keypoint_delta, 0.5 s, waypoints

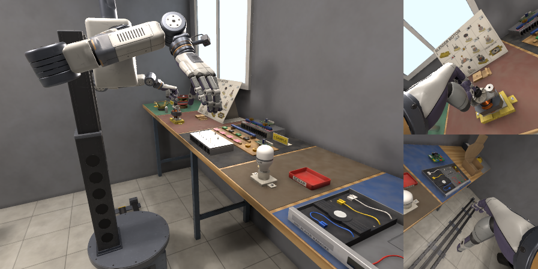R 1 125 643, 0 100 0, 63 0 -78, 96, tips 15 -12 123, 21 106 124, 4 106 125, -13 107 122, -28 104 102. L -185 287 1614, 30 95 7, -87 30 -40, 0, tips 21 -44 80, 18 -42 122, 6 -44 75, -10 -40 66, -22 -39 60. Camera 1237, -1 31 95, 100 3 0

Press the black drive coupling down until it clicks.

R500500500t500500500 L499495501501499500500499500t500500500i498497501m500500501r500500500l500500500
